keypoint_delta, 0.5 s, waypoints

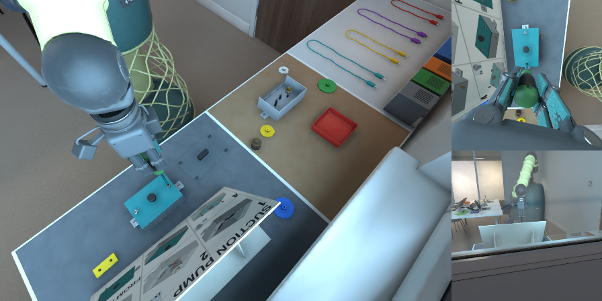R -160 422 202, 1 100 -1, -40 1 92, 31. Camera 645, -1 89 46, 100 1 0

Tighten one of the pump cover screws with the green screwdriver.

R502505501460500508530499492
